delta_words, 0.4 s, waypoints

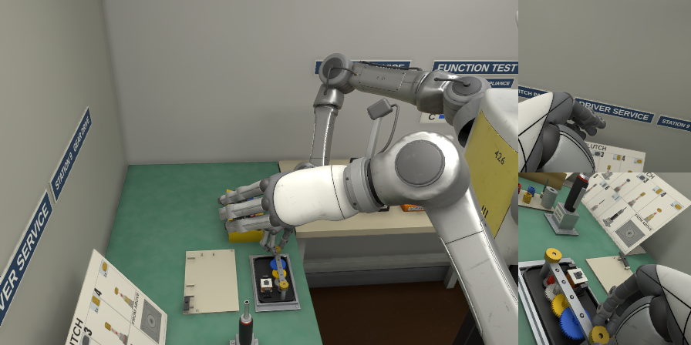R 89 904 934, -2 100 -2, -79 -3 -61, 16, tips 16 34 134, 26 66 135, 7 66 134, -11 46 60. L 26 381 496, -32 67 67, 91 3 41, 104, tips 9 10 133, 25 -112 135, 7 -113 135, -11 -113 131. Camera 1776, 2 56 83, 100 -4 0

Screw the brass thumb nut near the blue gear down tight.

R left 1 down 1 near 2 cw 50 close 15t500514496i498493497m500494498r500499501 L right 0
